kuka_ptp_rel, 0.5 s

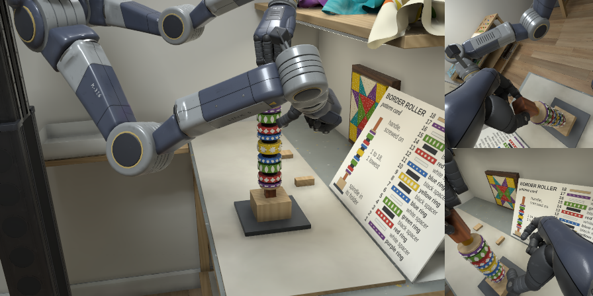R joints 45 50 -23 66 75 -99 -10, 538 -281 270, -24 67 -70, 94 34 0, 38, tips 15 10 114, 15 83 115, 6 43 74, -10 40 66, -22 39 59. L joints -32 85 -1 24 39 -104 -77, 498 -189 350, 0 0 -100, 52 86 0, 13, tips 15 -26 125, 16 -64 126, 7 -45 63, -10 -42 56, -22 -42 51. Torso joints 647. Base. Camera 290 -1111 544, 10 93 -35, 99 -13 -5

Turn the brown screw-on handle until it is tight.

R: PTP_REL {A1 0.00, A2 0.00, A3 -0.01, A4 -0.23, A5 -0.01, A6 0.06, A7 -0.20}
L: PTP_REL {A1 -3.16, A2 -16.26, A3 1.11, A4 34.53, A5 -15.65, A6 5.87, A7 43.72}
L: GRIP(28.3)
L: SET_thumb({thumb_x -0.2, thumb_y 9.5, thumb_z 0.2})
L: SET_index({index_x -0.6, index_y -13.1, index_z -0.6})
L: SET_middle({middle_x -1.0, middle_y 0.0, middle_z 6.1})
L: SET_ring({ring_x -0.3, ring_y 0.9, ring_z 3.8})
L: SET_little({little_x -0.5, little_y 0.6, little_z 2.5})
